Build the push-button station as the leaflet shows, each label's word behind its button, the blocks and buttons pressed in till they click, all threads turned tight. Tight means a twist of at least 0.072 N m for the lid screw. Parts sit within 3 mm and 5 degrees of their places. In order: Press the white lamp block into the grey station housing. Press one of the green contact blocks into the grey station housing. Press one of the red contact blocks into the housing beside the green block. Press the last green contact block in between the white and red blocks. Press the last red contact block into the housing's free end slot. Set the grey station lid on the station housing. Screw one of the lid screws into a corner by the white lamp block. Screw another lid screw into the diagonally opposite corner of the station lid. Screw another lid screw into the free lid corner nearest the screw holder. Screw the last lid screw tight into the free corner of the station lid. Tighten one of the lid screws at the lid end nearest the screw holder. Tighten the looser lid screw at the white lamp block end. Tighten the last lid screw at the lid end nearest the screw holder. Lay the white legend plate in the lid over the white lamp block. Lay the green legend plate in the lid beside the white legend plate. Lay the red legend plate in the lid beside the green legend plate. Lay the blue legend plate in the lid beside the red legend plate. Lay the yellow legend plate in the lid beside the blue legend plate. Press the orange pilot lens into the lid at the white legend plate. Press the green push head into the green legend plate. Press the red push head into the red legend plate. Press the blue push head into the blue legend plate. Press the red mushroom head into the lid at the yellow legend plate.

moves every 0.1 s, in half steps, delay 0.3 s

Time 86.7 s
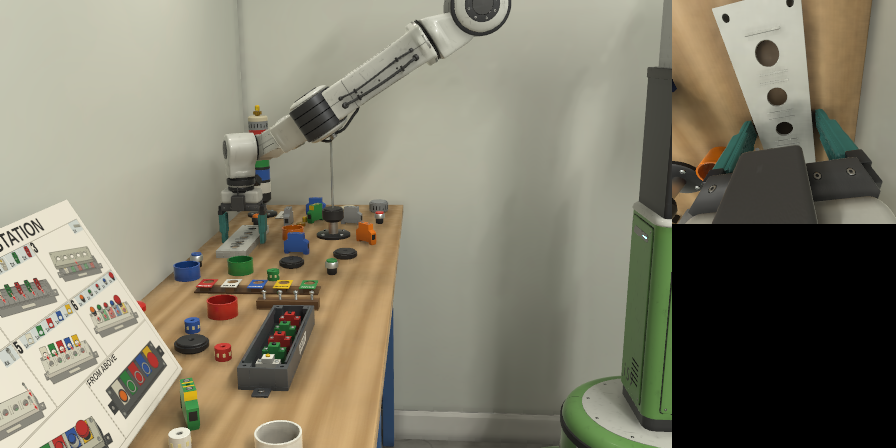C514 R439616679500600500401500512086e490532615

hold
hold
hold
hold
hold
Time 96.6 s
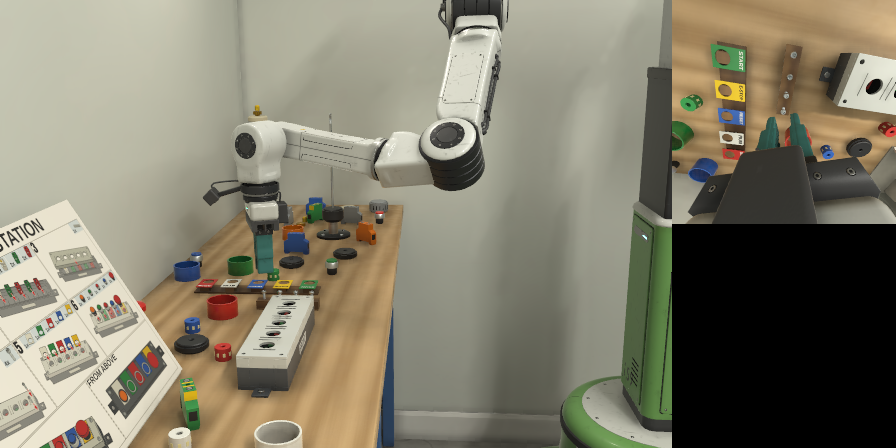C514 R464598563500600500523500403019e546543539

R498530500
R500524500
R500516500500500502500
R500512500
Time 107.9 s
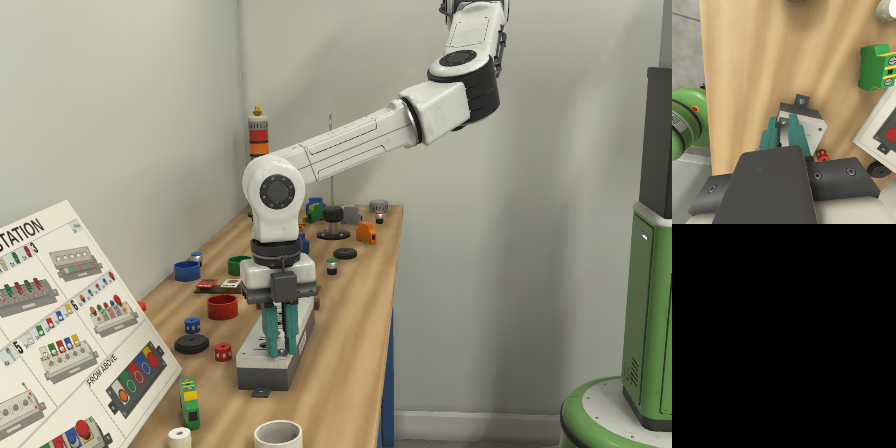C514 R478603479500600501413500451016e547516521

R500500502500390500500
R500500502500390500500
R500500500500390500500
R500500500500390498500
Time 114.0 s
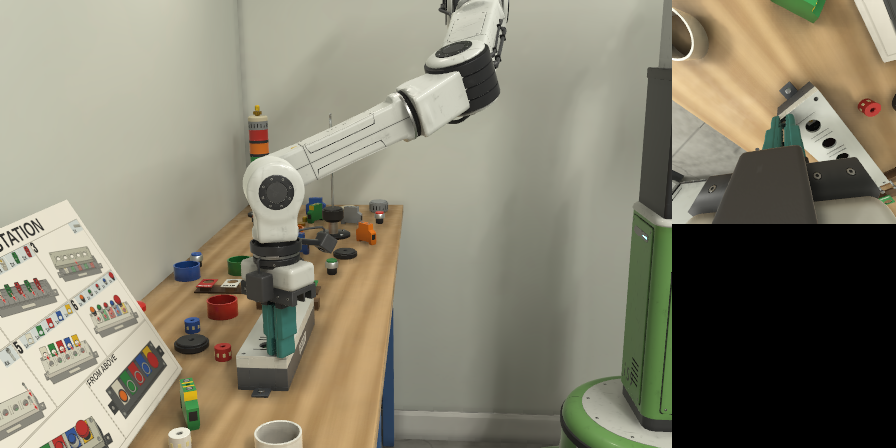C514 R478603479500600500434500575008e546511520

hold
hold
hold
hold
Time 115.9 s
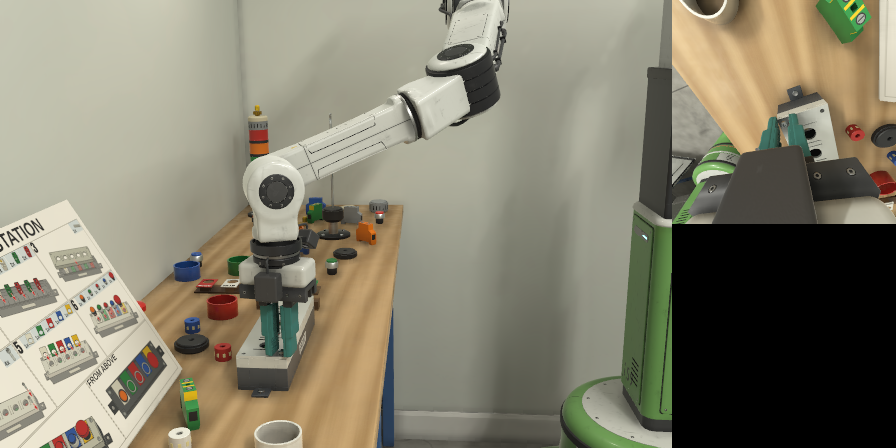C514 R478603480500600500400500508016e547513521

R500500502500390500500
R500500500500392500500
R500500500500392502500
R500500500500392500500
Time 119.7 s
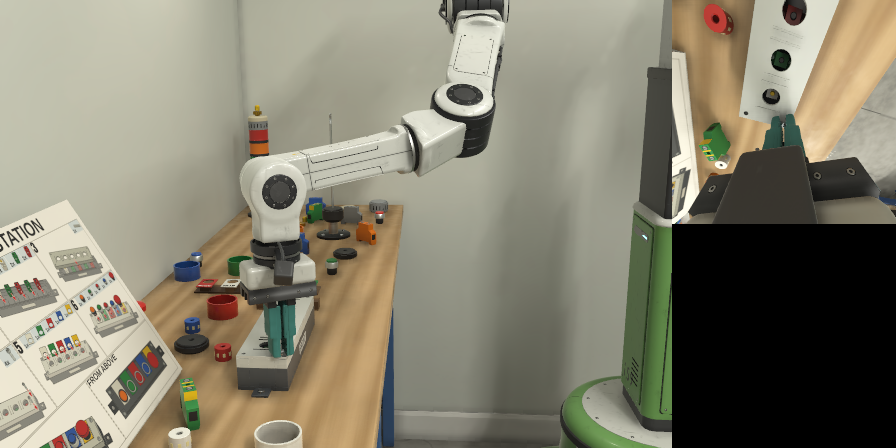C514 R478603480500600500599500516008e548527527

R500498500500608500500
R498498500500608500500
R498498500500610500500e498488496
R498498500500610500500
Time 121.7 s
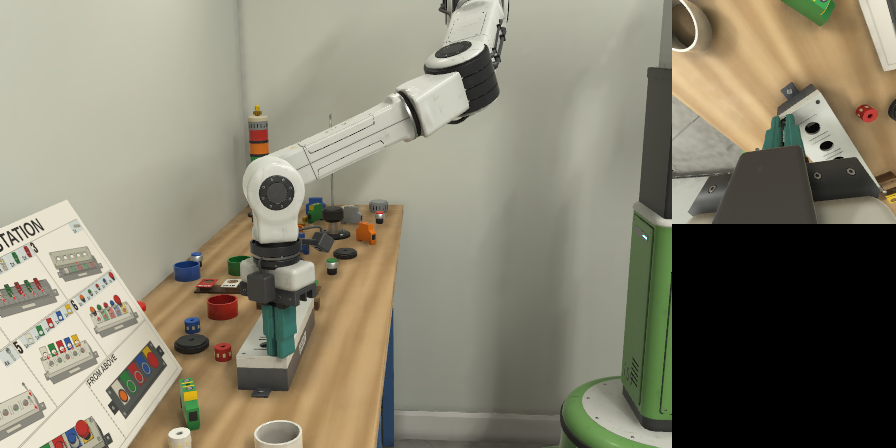C514 R478603479500600500429500570008e546511520

hold
hold
hold
hold
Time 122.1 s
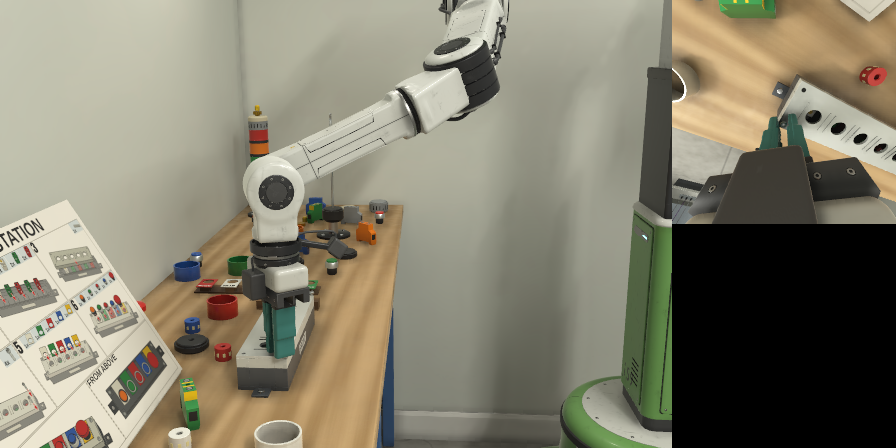C514 R478603480500600500449500586016e546511520

hold
R500500500500454500500
R500500500500410500500e502514504
R500498500500392500500
R502500500500390500500
R500500500500392500500
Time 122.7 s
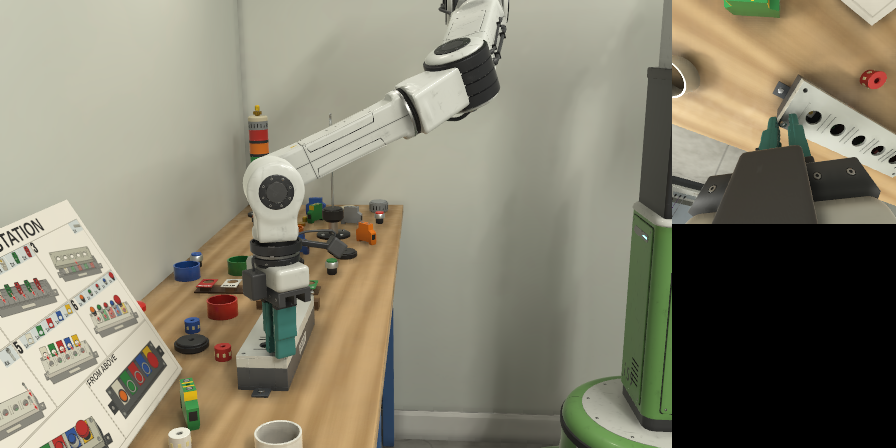C514 R478603480500600500431500572016e547512520

R500500500500392500500
R500500500500390500500
R500498500500390500500e504516506
R500498502500392500500
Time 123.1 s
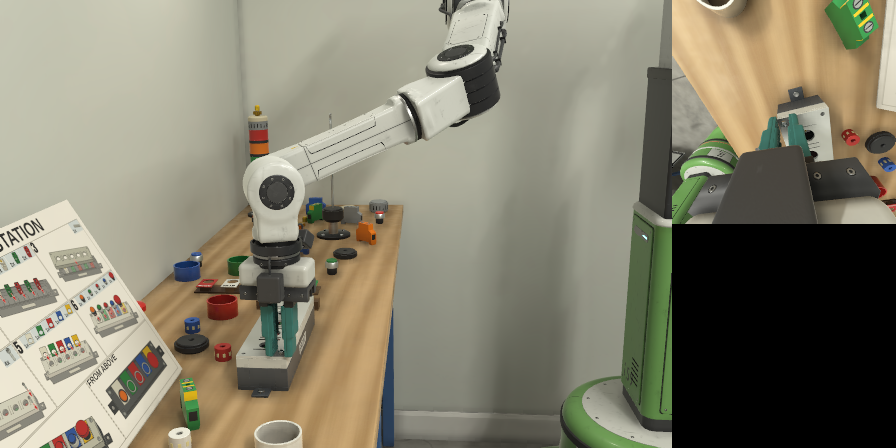C514 R478603480500600500401500489016e547514521

R500500502500392500500
R500500500500390500500
R500500500500390500500
R500500500500392500500
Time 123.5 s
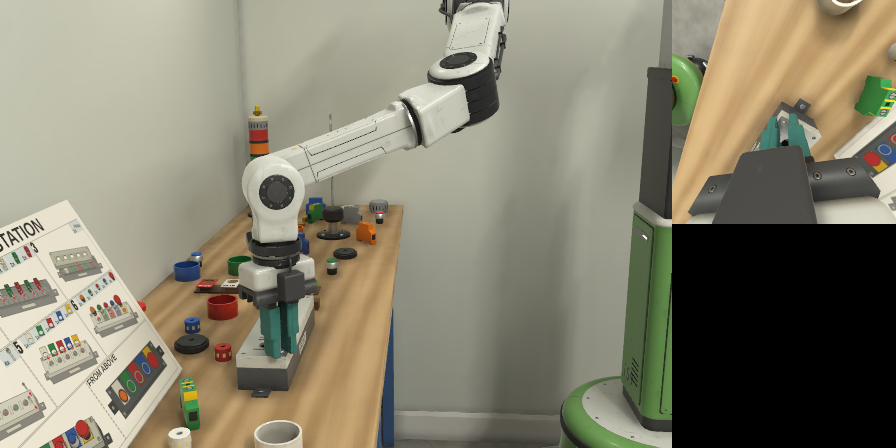C514 R478603480500600500432500427016e548517522

R502500500500392500500
R502500500500390500500
R500498500500390500500e502522510
R500498500498392500500
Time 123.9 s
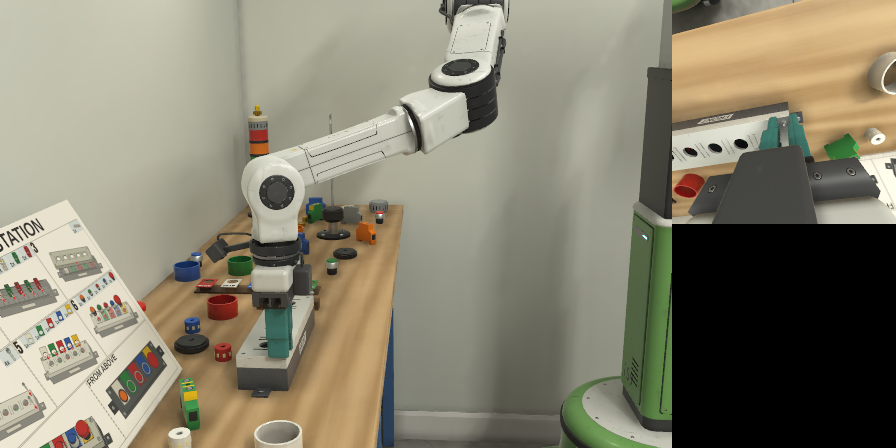C514 R478603480500600500507500400016e548520523

R500500500500392500500
R500500500500390500500
R500500500500390500500
R500500500500392500500
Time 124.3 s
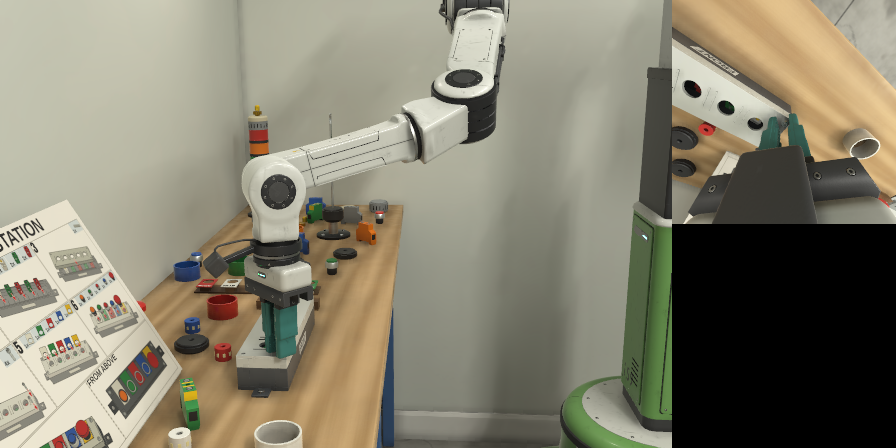C514 R478603480500600500578500437016e548524525

R500500500500392500500
R500500502500390498500
R500498500500390498500
R500500500500392500500
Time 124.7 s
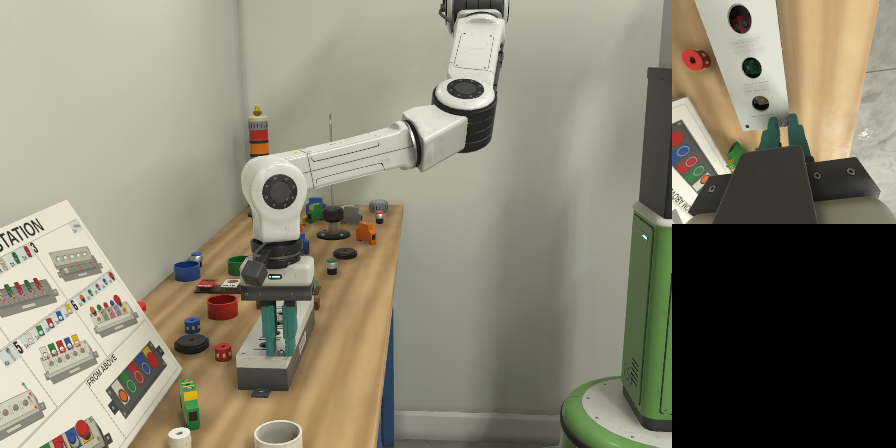C514 R478603480499600500597500524016e548528527

R500500500500392500500
R500500502500390500500
R500500500500396500484
R500500500500430500500
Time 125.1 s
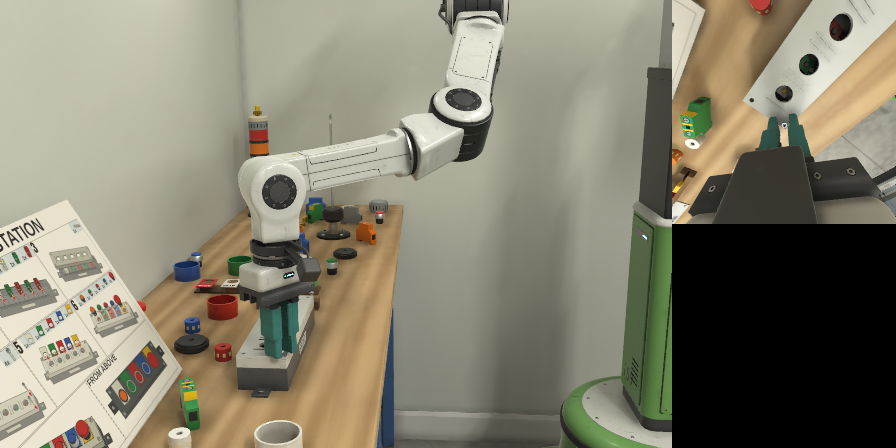C514 R478603479500600500557500582016e546531530

R500498500500464498500
R502500500500486500500
hold
R502500502500500500500
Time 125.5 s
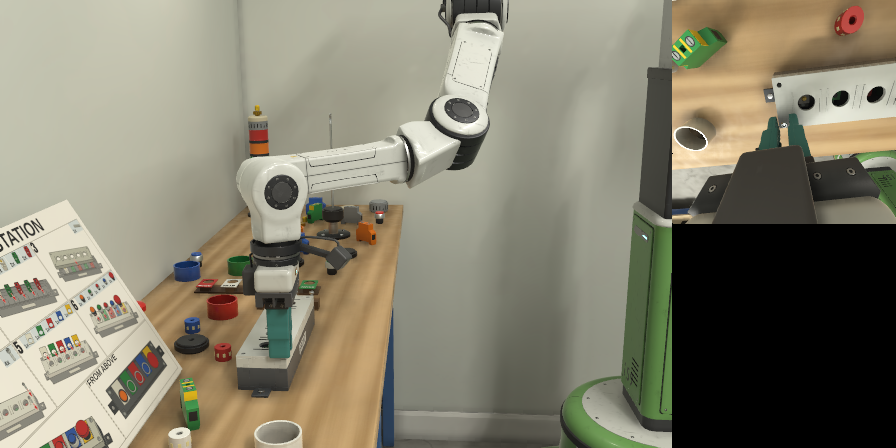C514 R478603479500600500498500600011e545534532

hold
hold
hold
R500500502500546500500
R500500502500592500500
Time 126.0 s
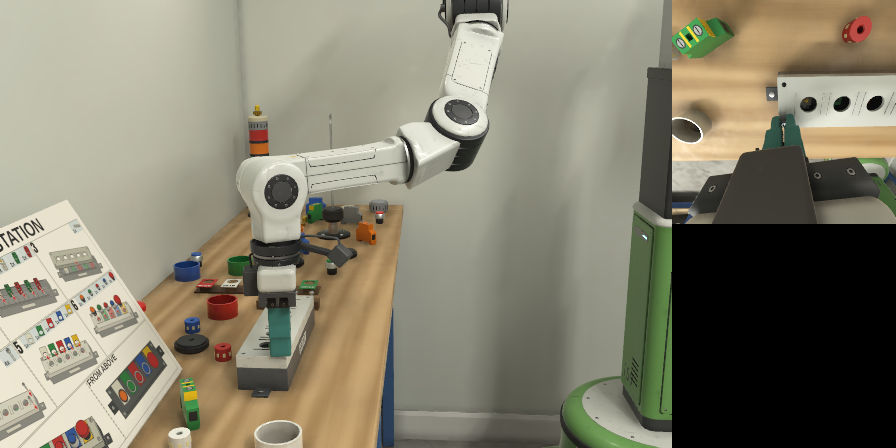C514 R478603479500600500494500600008e545534532

R500500500500608500500
R500500500500610500500
R500500500500610500500
R500500500500608500500
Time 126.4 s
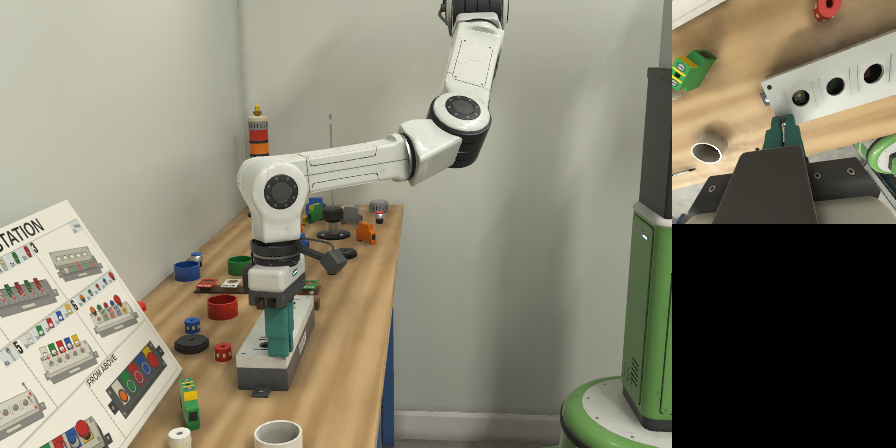C514 R478603479500600500546500589008e546532530

R500500500500608500500
R500500500500610500500
R500500500500610500500
R500500500500608500500
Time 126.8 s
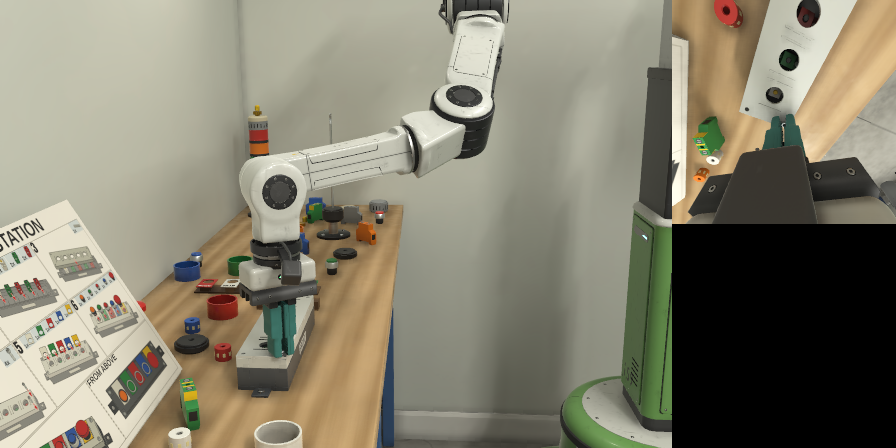C514 R478603480500600500596500527008e547528527

R500500500500608502500
R500500500500610502500
R500500500500610500500
R498500500500608500500
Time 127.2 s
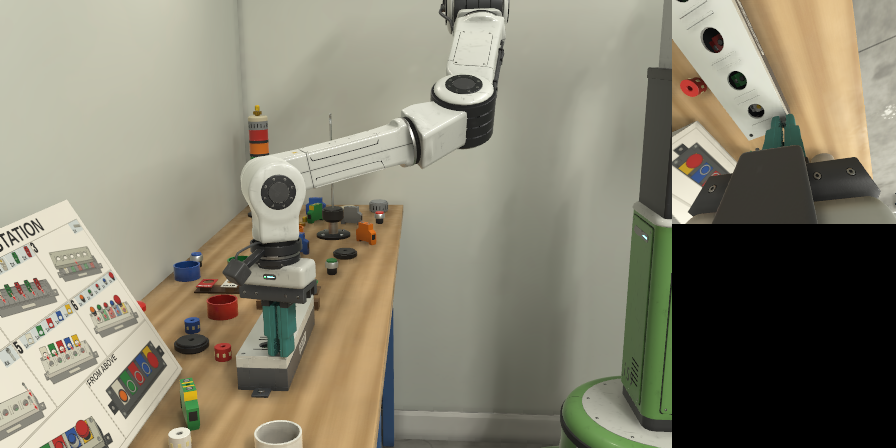C514 R478603480500600500585500448008e548524525

R498498500500608500500
R498498500500610502500
R498498500500610502500
R498498500500610500500
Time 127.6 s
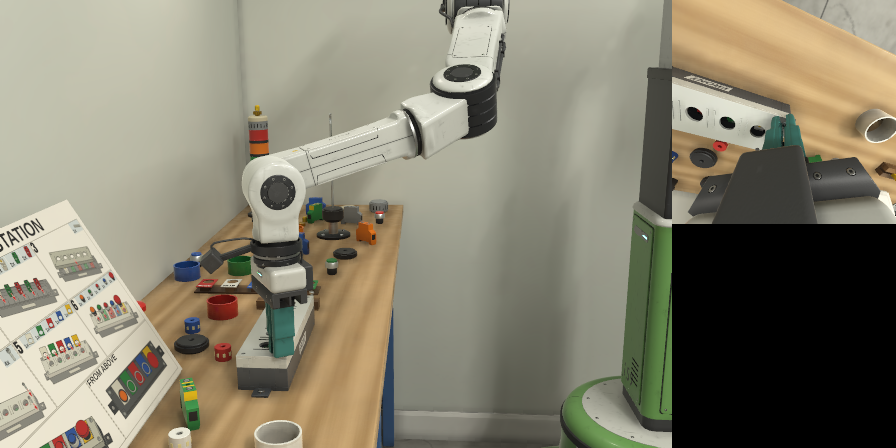C514 R478603479500600500521500402008e548520523

R498498502500610500500
R498498502500608500500e498492498
R498498502500608500500
R500498502500610500500
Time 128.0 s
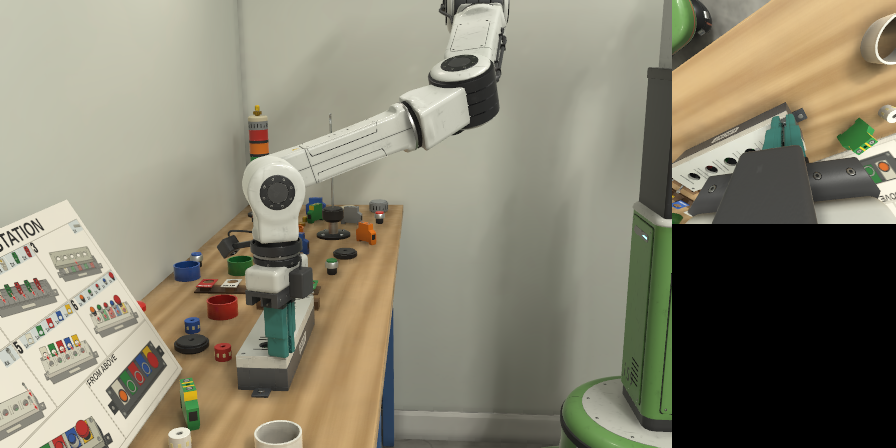C514 R478603479500600500442500419008e548516522

R500498502500610500500
R500498502502610500500
R500498502502610500500
R500498502500608500500
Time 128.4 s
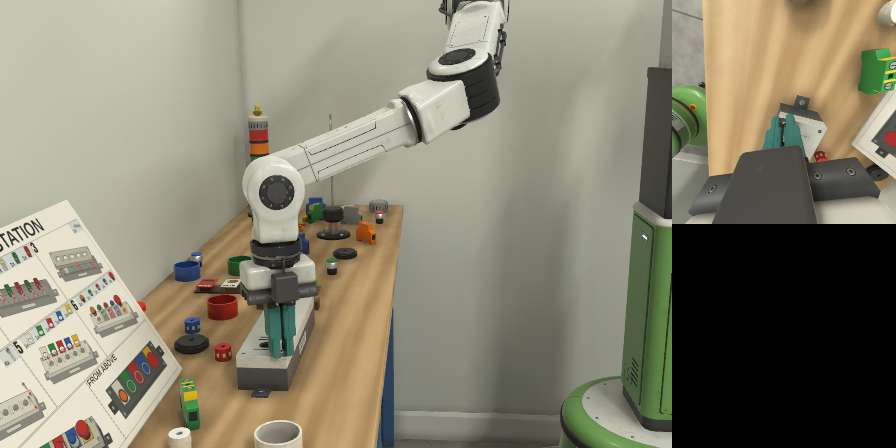C514 R478603479500600500401500486008e547514521

R500498502500608500500
R500498502500604500510e498496498
R500498502500572500508
R500498502500536500500
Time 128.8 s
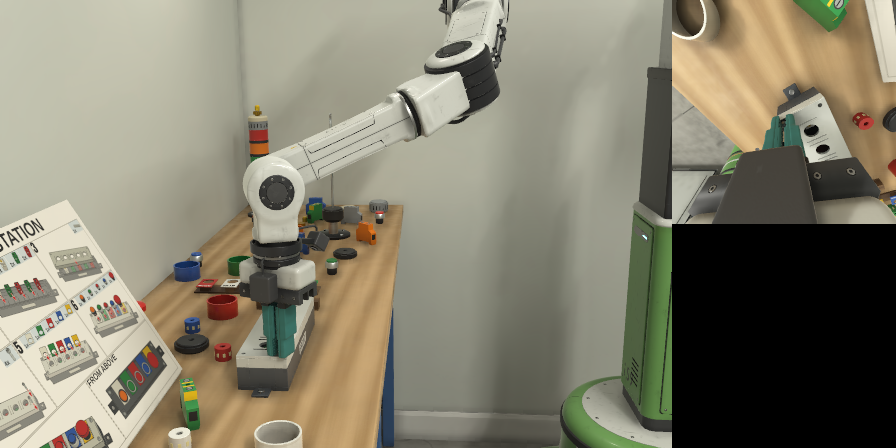C514 R478603479500600500422500563008e546511520

R500498502500514498500
hold
R500500500500500500500
hold
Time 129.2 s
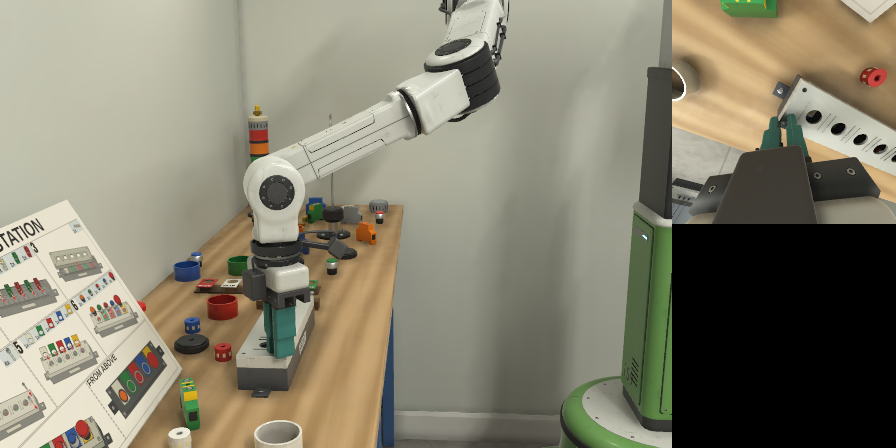C514 R478603480500600500450500586016e546511520

hold
hold
R502498500500454500500
R502498500500408500500
R500500500500392500500
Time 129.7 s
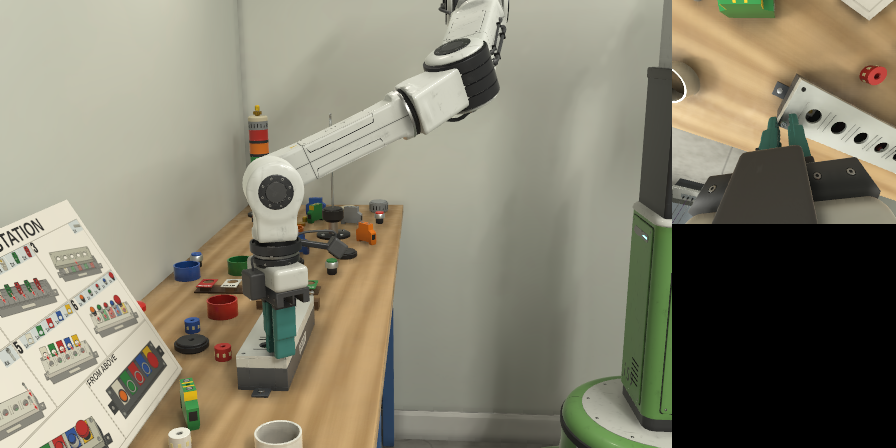C514 R478603480500600500449500586016e546511520

R500500500500392500500
R500500500500390500500e504516506
R500500500500390500500
R500500502500392500500
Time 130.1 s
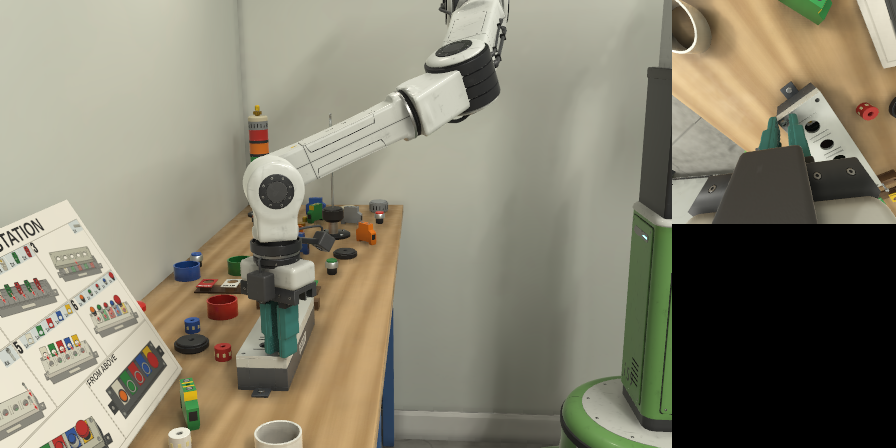C514 R478603479500600500408500539016e547512520

R500498500500392500500
R500500502500390500500
R500500500500390500500
R500500500500392500500
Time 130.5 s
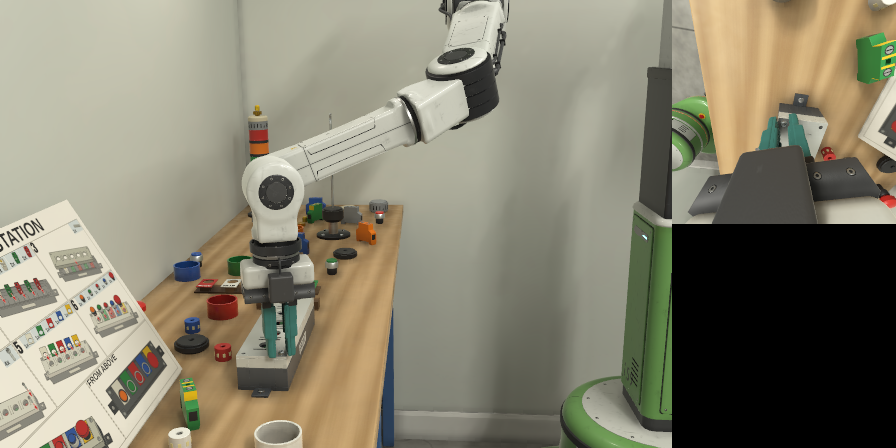C514 R478603480500600500409500460016e547515521

R500500500500390500500e504518508
R500500500500390500500
R502500500500392500500
R500498500498392500500
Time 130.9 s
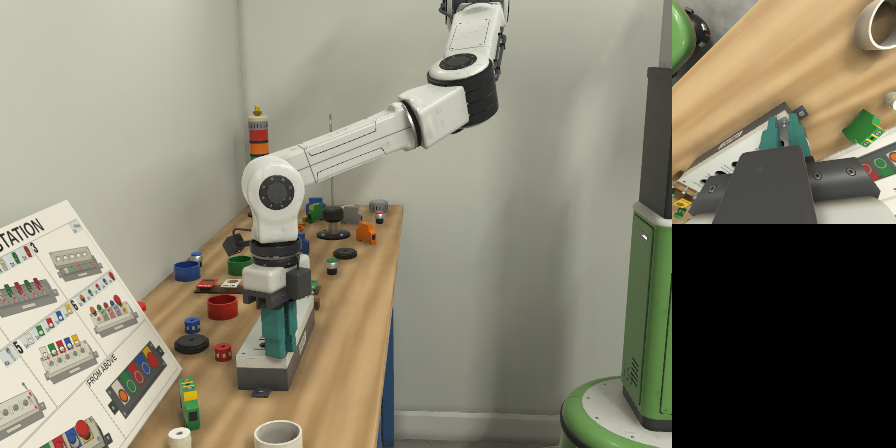C514 R478603480500600500467500406016e547518522

R500500502500390500500
R500500500500390500500
R500500500500390500500
R500498500500392500500
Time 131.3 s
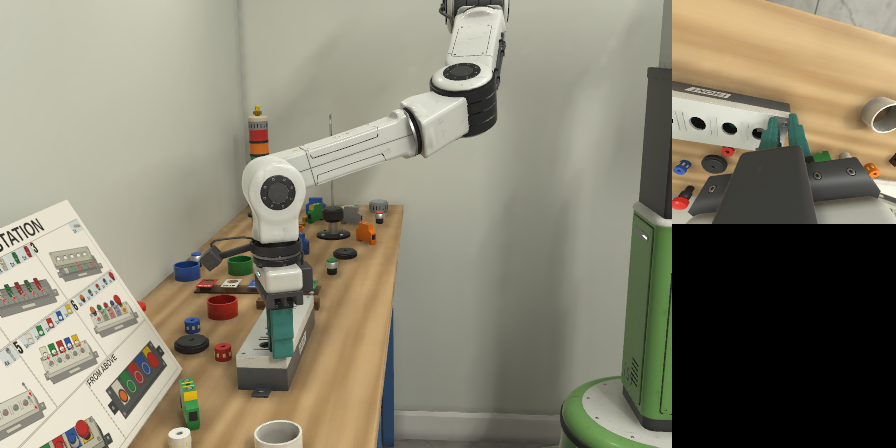C514 R478603480500600500547500412016e548521524

R502498500500392500500e498522512
R500500500500390500500
R500500500500390498500
R500500500500392498500
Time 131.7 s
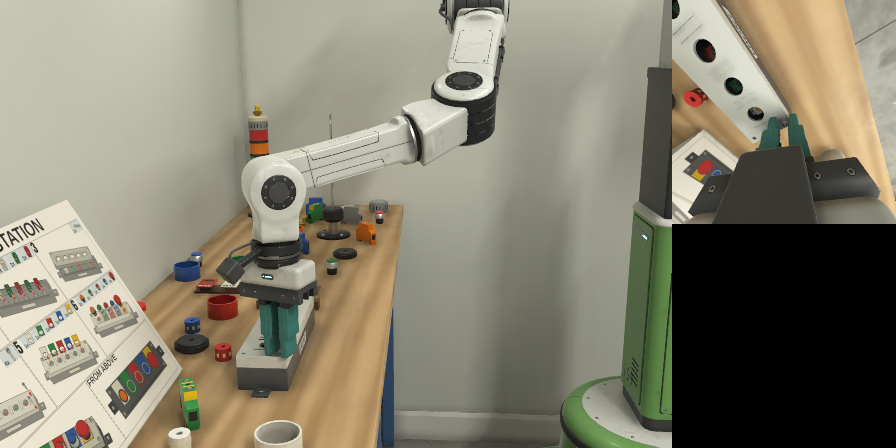C514 R478603479500600500596501474016e548525526

R500500502498392500500
R500500502498390500500
R500498500500390500500
R500500500500392500500
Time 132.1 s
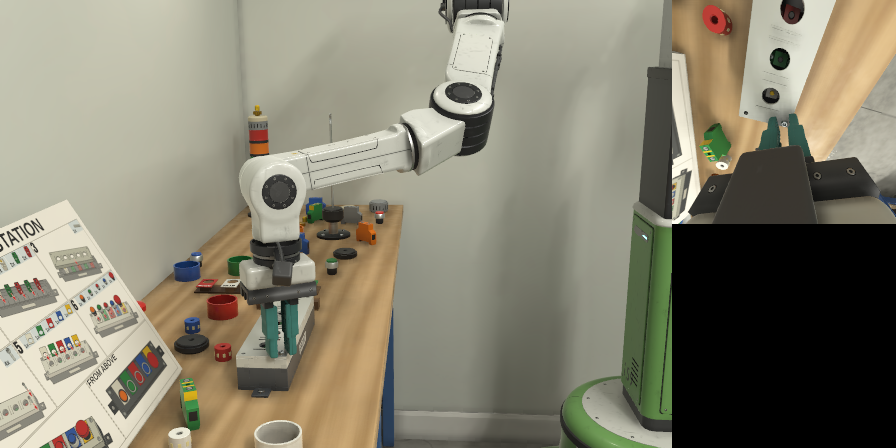C514 R478603479500600500585500553016e547529529

R502500500500398500484
R500500500500428500500
R500500500500464500500
R500500500500486500500
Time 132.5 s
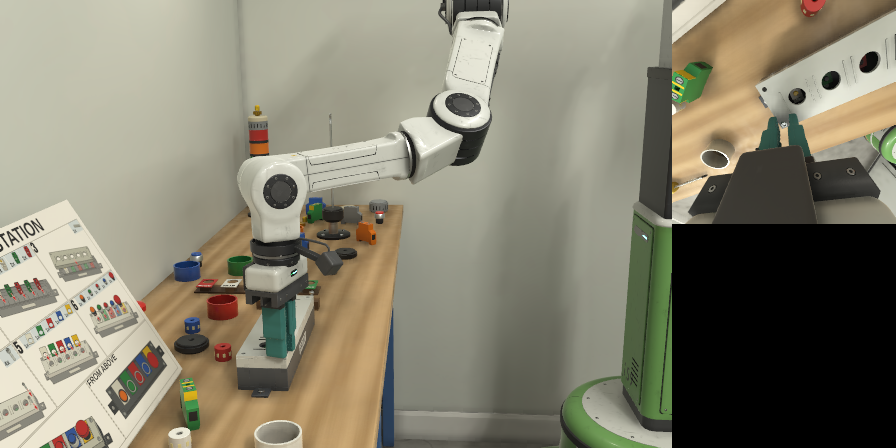C514 R478603480500600500511500599016e546533531

hold
hold
hold
hold
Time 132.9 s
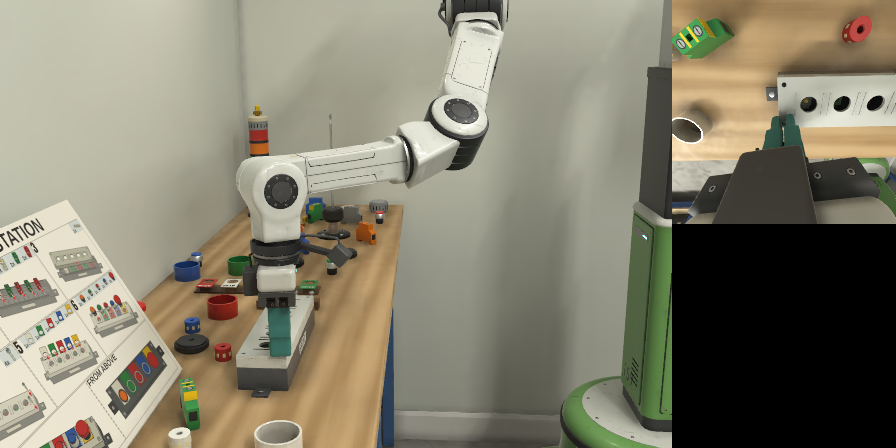C514 R478603479500600500494500600007e545534532

R502500502500546500500
R500500502500592500500
R502500500500608500500
R500500500500610500500
R500500500500610498500
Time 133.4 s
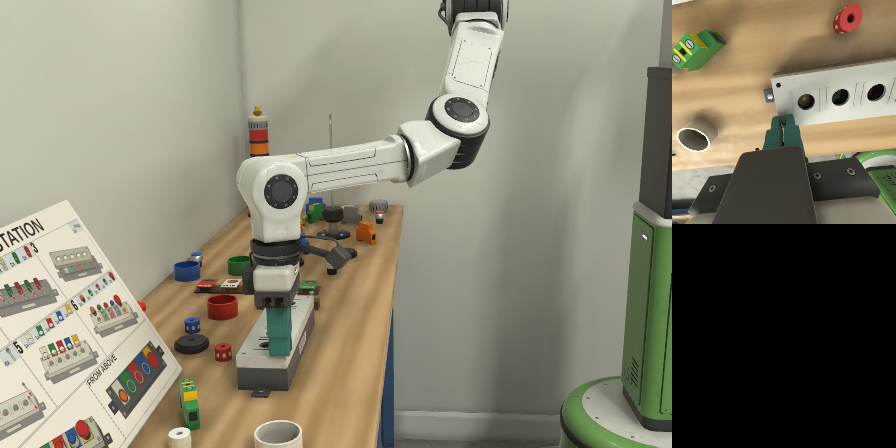C514 R478603479500600500527500596007e546532531

R500500500500610500500
R500500500500608500500
R500500500500608500500
R500500500500610500500
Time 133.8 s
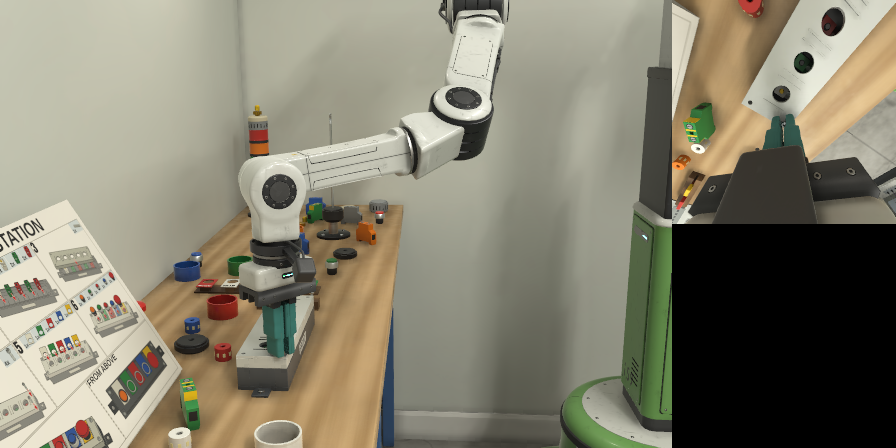C514 R478603480500600500589500546007e547528528

R500500500500610500500
R500500500500608500500
R500500500500608500500
R498500500500610500500
